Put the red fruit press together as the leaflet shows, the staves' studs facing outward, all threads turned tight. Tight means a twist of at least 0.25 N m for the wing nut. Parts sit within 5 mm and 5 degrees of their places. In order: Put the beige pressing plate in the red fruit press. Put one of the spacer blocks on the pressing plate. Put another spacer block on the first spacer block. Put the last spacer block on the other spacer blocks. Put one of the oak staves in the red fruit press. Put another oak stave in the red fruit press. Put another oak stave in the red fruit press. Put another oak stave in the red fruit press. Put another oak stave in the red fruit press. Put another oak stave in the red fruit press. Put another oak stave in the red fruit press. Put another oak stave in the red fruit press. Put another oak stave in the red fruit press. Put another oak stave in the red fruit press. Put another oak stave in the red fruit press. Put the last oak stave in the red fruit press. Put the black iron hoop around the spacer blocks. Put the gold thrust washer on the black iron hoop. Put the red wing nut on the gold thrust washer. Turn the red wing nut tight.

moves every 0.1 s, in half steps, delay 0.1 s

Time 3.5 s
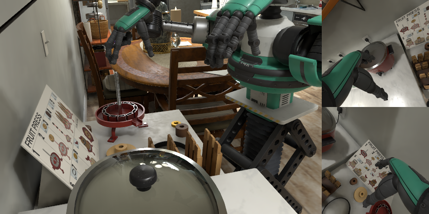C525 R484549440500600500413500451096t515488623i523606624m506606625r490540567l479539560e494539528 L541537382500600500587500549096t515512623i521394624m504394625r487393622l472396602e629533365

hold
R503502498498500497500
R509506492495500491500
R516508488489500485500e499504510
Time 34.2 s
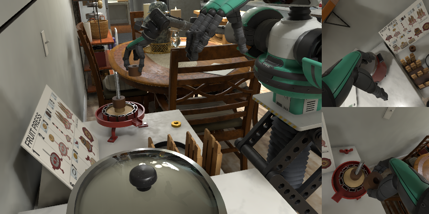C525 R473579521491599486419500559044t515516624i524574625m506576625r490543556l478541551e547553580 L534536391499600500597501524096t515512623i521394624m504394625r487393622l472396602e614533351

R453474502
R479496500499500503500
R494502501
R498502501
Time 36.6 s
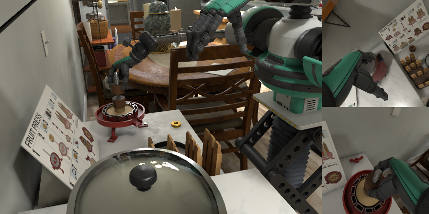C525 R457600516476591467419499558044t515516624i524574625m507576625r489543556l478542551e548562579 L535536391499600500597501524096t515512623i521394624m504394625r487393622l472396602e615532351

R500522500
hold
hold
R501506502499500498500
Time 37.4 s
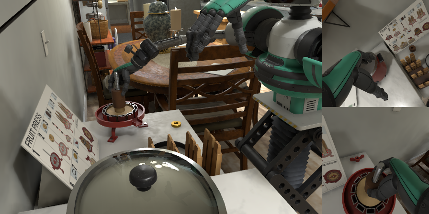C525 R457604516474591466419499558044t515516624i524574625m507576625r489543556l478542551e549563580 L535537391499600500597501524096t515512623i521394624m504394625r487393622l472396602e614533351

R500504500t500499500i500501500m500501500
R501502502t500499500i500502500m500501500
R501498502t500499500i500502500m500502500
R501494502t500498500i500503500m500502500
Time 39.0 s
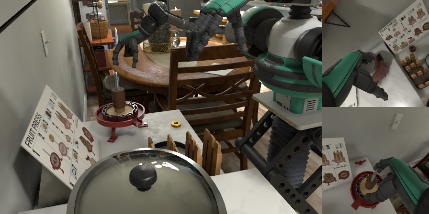C525 R469574507480593469414499551072t515503625i524590626m506590625r491540565l479539559e547554579 L534537391500600500597500524096t515512623i521394624m504394625r487393622l472396602e615532351

R499558387507488496500
R497566393507490496500e455518424
R497574395507490496500e462518423
R496576398507490496500e467524420
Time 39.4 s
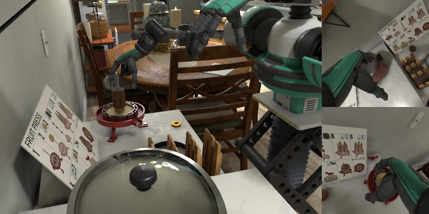C525 R468587483486595473410499544072t515503625i524590626m506590625r490540566l478539560e535558563 L534537391500600500597501524096t515512623i521394624m504394625r487393622l472396602e615532351

R495580401505490497500e473528418
R493580402506488499500
R493582405506488499500
R493586405506490499500
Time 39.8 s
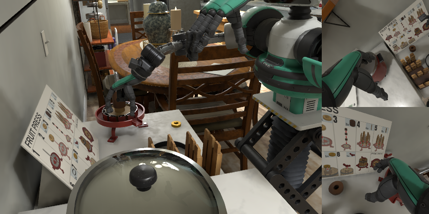C525 R467605461491597477407500536072t515503625i524590626m506590625r490540566l478539560e529563544 L534537391500600500597501524096t515512623i521394624m504394625r487393622l472396602e614533351

R491586406506490499500
R493586409506490499500e506524399
R492580419504492500500e513518404
R493568432504494500500
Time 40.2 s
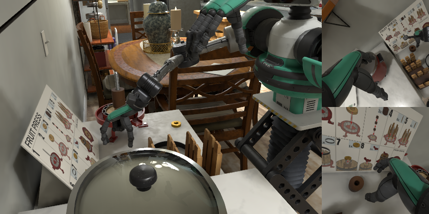C525 R466623441495598482404500529072t515503625i524590626m506590625r490540566l478539560e529570523 L534537391500600500597501524096t515512623i521394624m504394625r487393622l472396602e614533351

R496546458503496501500
R499528482
hold
R498502501
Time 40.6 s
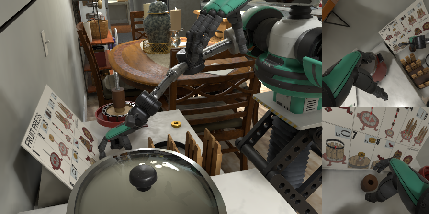C525 R465633433496599484404500527072t515503625i524590626m506590625r490540566l478539560e532573509 L534537390500600500597500524096t515512623i521394624m504394625r487393622l472396602e615532351

hold
hold
hold
hold
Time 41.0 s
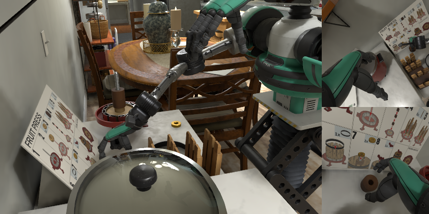C525 R465633433495599484404500527072t515503625i524590626m506590625r490540566l478539560e532573509 L534537391500600500597500524096t515512623i521394624m504394625r487393622l472396602e615532351

R498520504
R498540504
R498544501
R500536500t500502500i500498500m500497500
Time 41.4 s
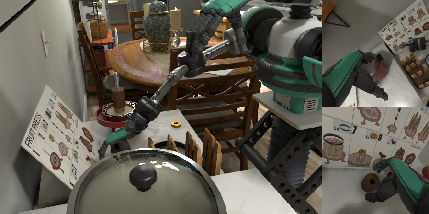C525 R465638434495599484404500527072t515503625i524590626m506590625r490540566l478539560e533575508 L534537391500600500597500524096t515512623i521394624m504394625r487393622l472396602e615532351

R500520500t500507500i500492500m500492500
Rt500511500i500488500m500488500
Rt500510500i500488500m500488500
Rt500510500i500495500m500495500
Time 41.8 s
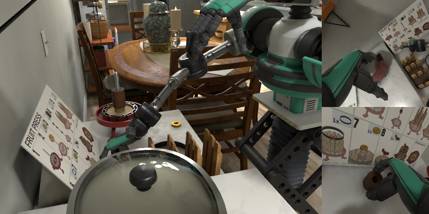C525 R465642434495599484404500527054t515511625i524580626m506580625r490540566l478539560e534577507 L534537391500600500597500524096t515512623i521394624m504394625r487393622l472396602e615532351

Rt500503500i500495500
Rt500507499i499496499m500496499r500501499l501500499
Rt501516497i499491498m500491498r500500497l501500497
R500496500t502525495i498488498m500488497
R500480500i499488498r500500497l501500497
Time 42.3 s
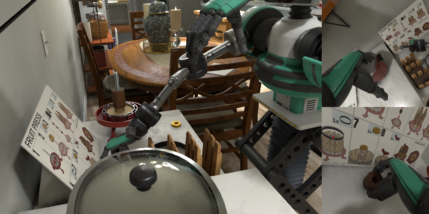C525 R465642434495599484404500527047t515514624i524576625m506577625r490540565l479539559e534577507 L534537391500600500597500524096t515512623i521394624m504394625r487393622l472396602e615532351

R500460504t502526494i499485497m500486496r500500497l501500497
R499440519
R497424539r500501497l500500498e475468556
R496412560e474462578
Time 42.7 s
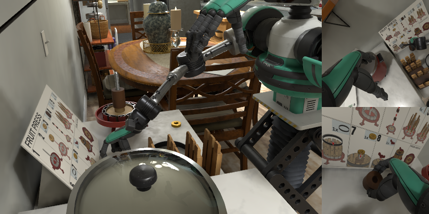C525 R465634435495599484404500527045t515515624i525576625m506576625r490540561l479539555e532574511 L534537390500600500597500524096t515512623i521394624m504394625r487393622l472396602e615532351

R495406579r500501497l500501498e479462591
R494406589e488464595
R495408594e495464591
R495410594i498486498r500501499l500501499e502462590
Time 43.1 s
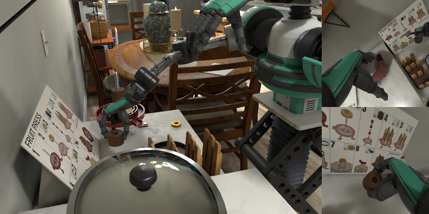C525 R464615450494598483404499527045t515515624i525576625m506576625r490541558l479540553e528566529 L534537391500600500597500523096t515512623i521394624m504394625r487393622l472396602e615532351

R495410594
R495412594
R494412596r500501499l500501499
R493414599
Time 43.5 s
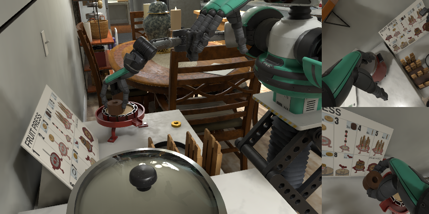C525 R462596470495598483404499527045t515515624i524576626m506576625r490542557l478541552e529559547 L534537391500600500597500524096t515512623i521394624m504394625r487393622l472396602e614533351

R494418601
R494422604e529468564
R493430606e532470562
R494446612e536482562
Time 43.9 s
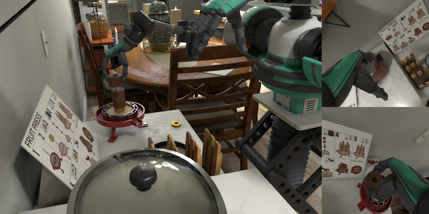C525 R461578492495598483404500527045t515515624i524576626m506576625r490542556l478542551e534553562 L534537391500600500597500523096t515512623i521394624m504394625r487393622l472396602e614532351

R495468614e545492564
R496488604
R498504587
R499514554
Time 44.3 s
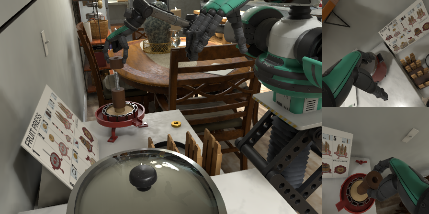C525 R460570516495598483404500527045t515515624i524576626m506576625r490542556l478542551e543550575 L534536391499600500597501523096t515512623i521394624m504394625r487393622l472396602e615532351

R500510523
R499506505
hold
hold
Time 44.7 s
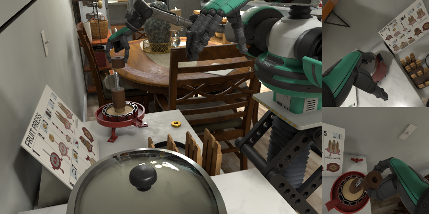C525 R459573523495598483404500527045t515515624i524576626m506576625r490542556l478542551e547551579 L534537391500600500597500524096t515512623i521394624m504394625r487393622l472396602e615532351

hold
R497502488
R495504475
R491506468
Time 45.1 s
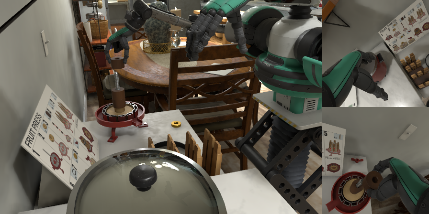C525 R459573521495599483404500527045t515515624i524576626m506576625r490542556l478542551e545552578 L534537391500600500597501524096t515512623i521394624m504394625r487393622l472396602e615532351

R491506468
R495514480
R499522491
R499524498
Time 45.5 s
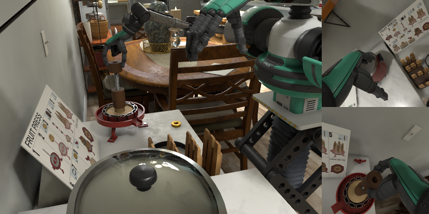C525 R458576516495599484404500527045t515515624i524576626m506576625r490542556l478542551e543552575 L534537390500600500597500524096t515512623i521394624m504394625r487393622l472396602e615532351

R501528502
R501544502
R500558500
R500562500
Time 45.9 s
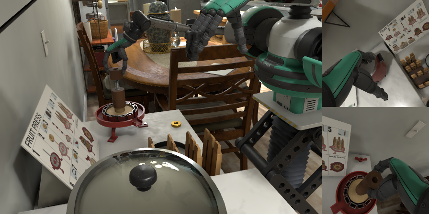C525 R458584516495599484404500527045t515515624i524576626m506576625r490542556l478542551e544555576 L534537391500600500597501524096t515512623i521394624m504394625r487393622l472396602e615532351

R500556500e506510506
R500542500
R500526500
R503512501
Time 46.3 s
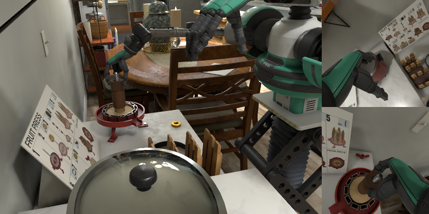C525 R457595516495599484404500527045t515515624i524575626m506576625r490542556l478542551e545557577 L534537391500600500597500524096t515512623i521394624m504394625r487393622l472396602e614533351

R503508501
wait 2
Rt501520497i498489498m500490498
R500506500t500507499i499496499m500497499
R500504500t500499500i500501500m500501500
Rt500499500i500501500m500501500
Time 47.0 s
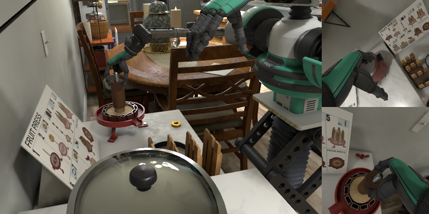C525 R457595516495598483404499527046t516514624i524576625m506576625r490542556l478542551e545558577 L535537391499600500597501524096t515512623i521394624m504394625r487393622l472396602e614533351

R500502500t500499500i500502500m500502500
R501494502t500498500i500502500m500502500
R502478503t500495500i500506500m500506500r500499501l500499501
R503458505t500504500i500497500m500498500r500498510l501497509
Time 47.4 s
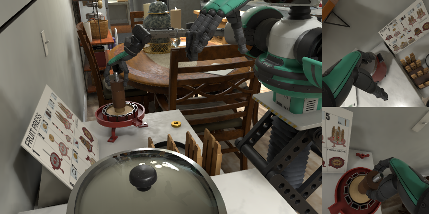C525 R457595516495599484404500527051t515512624i524578625m506578625r490542556l478542551e545558577 L534537391500600500597500524096t515512623i521394624m504394625r487393622l472396602e614533351

R505434509t500511500i499489500m500491500
R508416509502496499500t500513500i499488500m500489501
R516420500502482499500t500512500i500494500m500490500
R528438484502466499500t500503500i500496500m500495500
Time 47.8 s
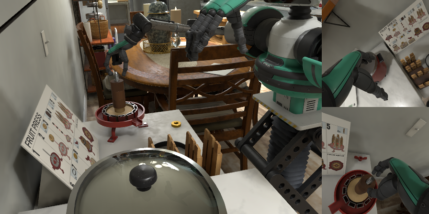C525 R458582518495599484403500526037t515520624i523571626m506572625r490540566l479539560e545554577 L534537391500600500597500524096t515512623i521394624m504394625r487393622l472396602e614533351

R539462468502450499500t499503500m500497500
R545482455502438499500t499500500i500499500e513492513
R549498448503434501500t500510498i500495499m500495499r500500499l500501499
R551506445503432501500t500502500i500499500m500499500r499500500l500501500
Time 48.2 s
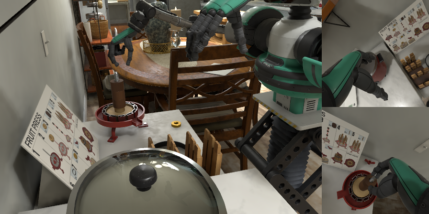C525 R466573512501599485400500492027t515525624i523567626m506567625r490540566l479539560e547552579 L534537391500600500597500524096t515512623i521394624m504394625r487393622l472396602e614533351

R550512443502432499500t501505499i500497499m500498499
R550514443502432499500t500498501i500502500m500502500
R550516443503432501500l500499500
R550518443501432502500m500502501r501500500
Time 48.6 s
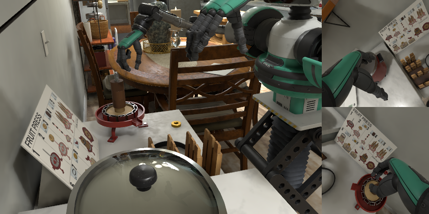C525 R477575500507599490417501445020t515530624i524564625m506564625r489540566l479540560e547554579 L534537391500600500597501524096t515512623i521394624m504394625r487393622l472396602e614533351

R552518442500432500500t500499500
R552518442500432500500e476508470
R550518443501432502500
R551520445501432502500
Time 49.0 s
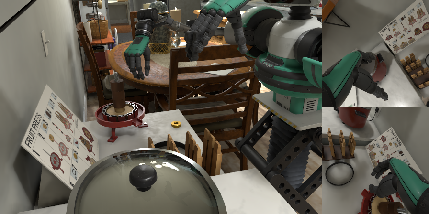C525 R489579488510599496455501411024t515528624i524566625m506567625r490540566l478539560e543556574 L534537391500600500597501524096t515512623i521394624m504394625r487393622l472396602e614533351

R553522444501432502500
R553520444501432502500
R553520444499432503500
R553520444499434503500
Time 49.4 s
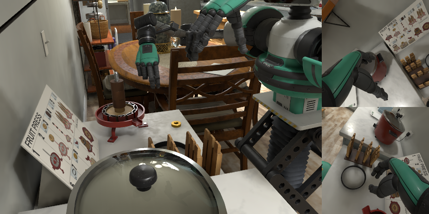C525 R500583476508600502504501400024t515527624i524566625m506567625r490540566l478539560e536560565 L534537391500600500597500524096t515512623i521394624m504394625r487393622l472396602e614533351

R553520444499434503500e473510435
R553520444499432503500e475506429
R551520445499432503500e478506427
R551520445498432504500e480506423
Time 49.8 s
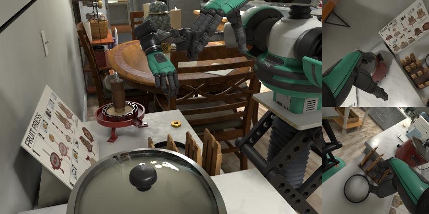C525 R511588464504600505552502415024t515527624i524566625m506567625r490540566l478539560e531562551 L534536391500600500597501524096t515512623i521394624m504394625r487393622l472396602e615532351

R552520446497434502500
R554518445498434501500
R554518445498432501500
R553518444497432502500e499494412
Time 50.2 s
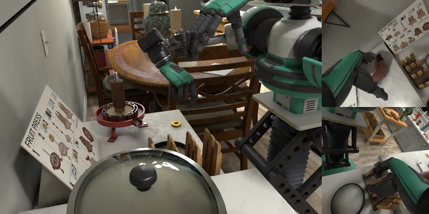C525 R522592452500600504587502451024t515527624i524566625m506567625r490540566l478539560e527564533 L534537391500600500597500524096t515512623i521394624m504394625r487393622l472396602e614533351

R551518445497434502500e502474417
R550518447497434502500e506456423
R544518453497442502500e509454428
R538516462497452499500e513470439
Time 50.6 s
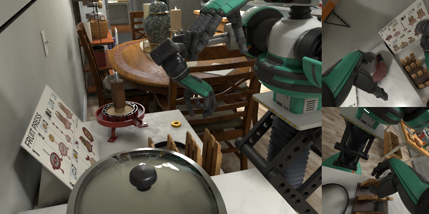C525 R533596440498600501600502499024t515527624i524566625m506567626r490540566l478539560e528559515 L534536391500600500597501524096t515512623i521394624m504394625r487393622l472396602e614532351

R524512477497470499500
R508510490498488501500
R502506499
R501502502500500500500
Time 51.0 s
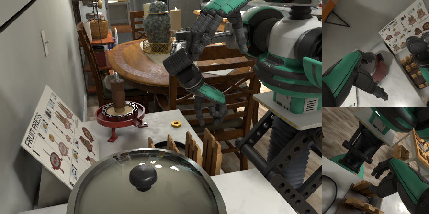C525 R539599434497600500597503523024t515527624i524566625m506567626r490540566l478539560e530555505 L534537390500600500597500524096t515512623i521394624m504394625r487393622l472396602e614532351

hold
hold
hold
hold
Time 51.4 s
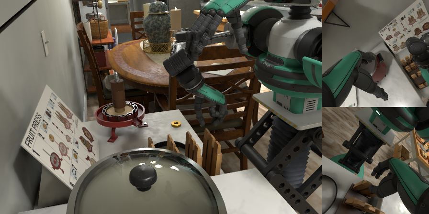C525 R539600434497600500597503523024t515527624i524566625m506567626r490540566l478539560e530555505 L534537391500600500597500524096t515512623i521394624m504394625r487393622l472396602e614532351

R497512499
R497526499
R497534499
R497534499
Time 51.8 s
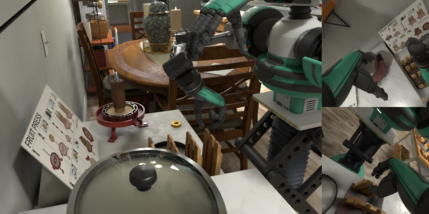C525 R538602434497600500597503523024t515527624i524566625m506567626r490540566l478539560e530557505 L534537391500600500597500524096t515512623i521394624m504394625r487393622l472396602e614532351

R499530498
R500524500t500503500i500498500m500497500
R500512500t500505500i500496500m500495500
Rm500494500
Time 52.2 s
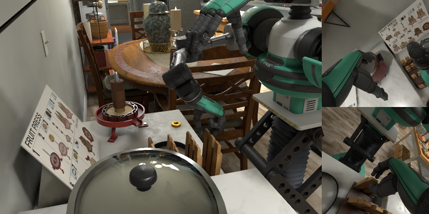C525 R538609434497600500597503523023t515528624i524566625m506566626r490540566l478539560e531560505 L534537391500600500597500524096t515512623i521394624m504394625r487393622l472396602e614532351

Rt500504500i500496500m500494500
Rt500504500i500496500m500494500
R501500502t500504500i500496500m500494500
Rt500504500i500496500m500494499
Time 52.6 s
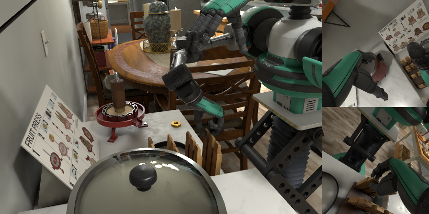C525 R538610434497600500597503523011t515534624i524561625m506558626r490540566l478539560e531560505 L534537391500600500597500524096t515512623i521394624m504394625r487393622l472396602e614532351

R500500500499500498500t500499500i500496500m500500499
Ri500495500
Ri500495500
Rt501510498i499498499m500495499r500500499
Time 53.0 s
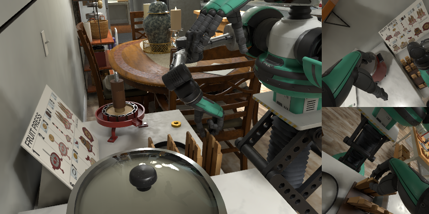C525 R538610434498600499597502523009t515533625i524556626m506557625r490540566l478539560e531561505 L534537391500600500597500524096t515512623i521394624m504394625r487393622l472396602e614532351

Rt502518494i499496497m499492497r500500497l501501498
R501496502t502523492i498493497m499490496
R501482502i498491496m499490495r500500497l501501497
R501462502t502519493r500500497
